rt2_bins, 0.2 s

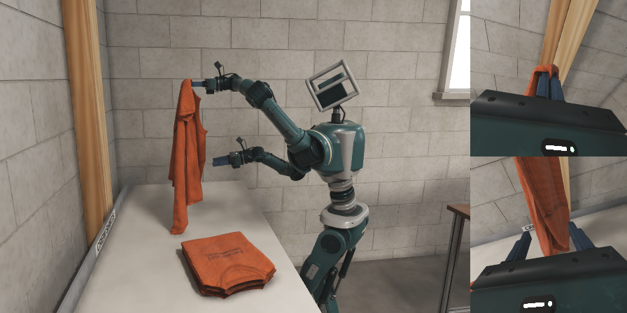R 500 268 1134, 76 62 -17, 63 -77 -1, 73. L 584 348 1496, 74 68 -2, 68 -74 1, 3. Base. Camera -495 1445 1527, 58 -78 -23, -80 -60 0

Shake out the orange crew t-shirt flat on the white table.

0 146 140 130 128 128 127 102 128 128 128 128 128 128 254 128 128 128
